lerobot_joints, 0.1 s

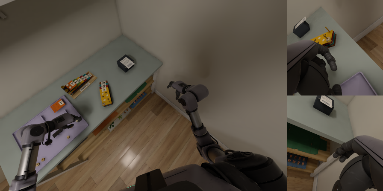R joints -7 18 133 18 -87 5, 410 -300 146, 0 0 -100, 99 15 0, 88, tips 15 -4 125, 25 98 125, 5 99 125, -11 40 66, -27 37 59. L joints -4 52 104 82 -71 -54, 414 417 88, 0 0 -100, -48 88 0, 15, tips 15 -25 108, 23 -67 109, 5 -43 74, -11 -40 66, -27 -38 59. Torso joints 557. Base. Head -17 69. Camera 213 -16 784, 35 -11 -93, -29 -96 0
{"right_j1.pos": -7.1, "right_j2.pos": 17.7, "right_j3.pos": 133.1, "right_j4.pos": 17.9, "right_j5.pos": -87.0, "right_j6.pos": 4.9, "right_grip.pos": 91, "right_thumb_x.pos": 14.9, "right_thumb_y.pos": -4.4, "right_thumb_z.pos": 124.9, "right_index_x.pos": 25.2, "right_index_y.pos": 98.1, "right_index_z.pos": 125.5, "right_middle_x.pos": 5.0, "right_middle_y.pos": 98.5, "right_middle_z.pos": 125.1, "right_ring_x.pos": -11.3, "right_ring_y.pos": 40.4, "right_ring_z.pos": 66.1, "right_little_x.pos": -27.0, "right_little_y.pos": 37.4, "right_little_z.pos": 59.1, "left_j1.pos": -4.0, "left_j2.pos": 52.5, "left_j3.pos": 103.5, "left_j4.pos": 81.9, "left_j5.pos": -71.2, "left_j6.pos": -54.4, "left_grip.pos": 16, "left_thumb_x.pos": 15.0, "left_thumb_y.pos": -24.9, "left_thumb_z.pos": 107.9, "left_index_x.pos": 22.7, "left_index_y.pos": -67.3, "left_index_z.pos": 109.4, "left_middle_x.pos": 5.0, "left_middle_y.pos": -43.3, "left_middle_z.pos": 74.1, "left_ring_x.pos": -11.3, "left_ring_y.pos": -40.2, "left_ring_z.pos": 66.0, "left_little_x.pos": -27.1, "left_little_y.pos": -37.8, "left_little_z.pos": 59.1, "t1.pos": 557.3, "forward.pos": 0.0, "left.pos": 0.0, "turn_left.pos": 0.0, "pan.pos": -17.1, "tilt.pos": 68.8}

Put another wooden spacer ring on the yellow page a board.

{"right_j1.pos": -7.1, "right_j2.pos": 17.6, "right_j3.pos": 133.1, "right_j4.pos": 17.7, "right_j5.pos": -87.1, "right_j6.pos": 4.8, "right_grip.pos": 92, "right_thumb_x.pos": 15.1, "right_thumb_y.pos": -4.1, "right_thumb_z.pos": 125.0, "right_index_x.pos": 25.6, "right_index_y.pos": 97.6, "right_index_z.pos": 125.4, "right_middle_x.pos": 5.0, "right_middle_y.pos": 98.7, "right_middle_z.pos": 125.1, "right_ring_x.pos": -11.4, "right_ring_y.pos": 40.4, "right_ring_z.pos": 66.2, "right_little_x.pos": -27.3, "right_little_y.pos": 37.3, "right_little_z.pos": 59.2, "left_j1.pos": -9.2, "left_j2.pos": 60.2, "left_j3.pos": 96.8, "left_j4.pos": 93.1, "left_j5.pos": -66.4, "left_j6.pos": -66.7, "left_grip.pos": 16, "left_thumb_x.pos": 14.9, "left_thumb_y.pos": -24.2, "left_thumb_z.pos": 107.9, "left_index_x.pos": 22.2, "left_index_y.pos": -66.6, "left_index_z.pos": 109.3, "left_middle_x.pos": 5.0, "left_middle_y.pos": -43.4, "left_middle_z.pos": 73.6, "left_ring_x.pos": -11.4, "left_ring_y.pos": -40.3, "left_ring_z.pos": 65.4, "left_little_x.pos": -27.1, "left_little_y.pos": -37.7, "left_little_z.pos": 59.2, "t1.pos": 557.2, "forward.pos": 0.0, "left.pos": 0.0, "turn_left.pos": 0.0, "pan.pos": -17.0, "tilt.pos": 68.8}
